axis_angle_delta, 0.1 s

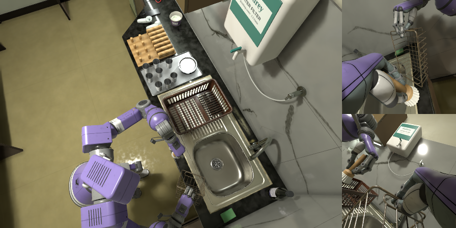R 474 -158 1121, 50 54 -67, 46 49 74, 0, tips 16 47 121, 23 49 125, 5 43 121, -10 43 56. L 446 46 1114, 0 0 -100, -52 86 0, 14, tips 16 -31 124, 24 -60 125, 6 -59 125, -10 -44 56. Base. Camera 402 -155 2293, 5 35 -94, 98 -20 -2

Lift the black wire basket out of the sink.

right position: 0.2 0.0 -0.1; rotation: -0.14 0.97 -0.21 0.1; thumb: 0.8 2.5 -1.4; index: -0.6 -2.1 -1.0; middle: -0.1 -0.8 -0.5; ring: 0.0 0.0 0.0
left position: 0.2 0.0 -0.1; rotation: -0.47 0.88 0.12 0.1; gripper: 0.0; thumb: 0.2 -1.7 -0.5; index: -0.2 1.0 -0.4; middle: 0.0 0.8 -0.3; ring: 0.0 0.0 0.0
base: -5.0 1.1 -2.6
